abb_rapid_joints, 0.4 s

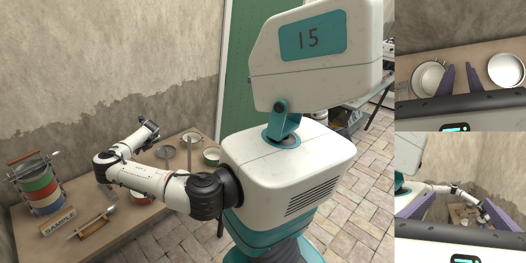R joints 46 43 12 131 -56 75 -2, 294 -114 520, 10 99 -7, 99 -10 -3, 128. L joints 81 41 -94 84 -127 63 66, 663 270 87, 54 12 -83, 21 -98 0, 29. Torso joints 352. Base. Camera -259 423 831, 73 -38 -57, -45 -89 2
T_ROB_R: MoveAbsJ [45.8,42.8,12.5,130.9,-55.6,74.6,-1.5], vmax, fine, tool0;
T_ROB_R: g_MoveTo 128.0;
T_ROB_L: MoveAbsJ [81.1,40.8,-93.6,83.5,-126.7,62.8,65.9], vmax, fine, tool0;
T_ROB_L: g_MoveTo 28.8;
Set_torso [351.6];
Set_base [0.0,0.0,0.0];

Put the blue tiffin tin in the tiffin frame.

T_ROB_R: MoveAbsJ [45.9,42.8,12.4,130.7,-55.6,74.7,-1.6], vmax, fine, tool0;
T_ROB_L: MoveAbsJ [79.3,48.6,-95.1,92.1,-132.7,59.1,68.5], vmax, fine, tool0;
Set_base [-0.2,0.0,0.0];
